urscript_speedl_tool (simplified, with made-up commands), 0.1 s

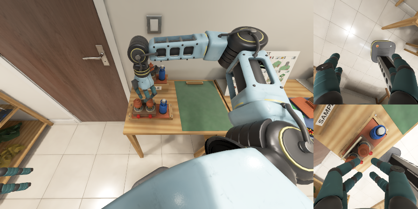R -53 383 342, 2 100 0, 71 -1 -70, 22, tips 18 -19 131, 19 19 131, -19 17 131, -19 -16 130. L -403 335 -19, 0 100 0, 88 0 47, 112, tips 19 66 131, 19 -66 131, -19 -66 131, -19 66 131. Base. Head -28 53. Camera 593, 0 80 61, 100 0 0

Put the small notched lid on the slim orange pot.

right: speedl(in_tool([-0.043, 0.047, -0.151, 0.00, 0.00, 0.00]), a=5)
right: rq_move(204)
right: set_thumb([0.000, 0.000, 0.000])
right: set_index([0.000, 0.000, 0.000])
right: set_middle([0.000, 0.000, 0.000])
right: set_ring([0.000, 0.000, 0.000])
left: speedl(in_tool([0.000, 0.000, 0.000, 0.00, 0.00, 0.00]), a=5)
left: rq_move(0)
left: set_thumb([0.000, 0.000, 0.000])
left: set_index([0.000, 0.000, 0.000])
left: set_middle([0.000, 0.000, 0.000])
left: set_ring([0.000, 0.000, 0.000])
set_base([0.000, 0.000, 0.00])
set_head([0.00, 0.00])
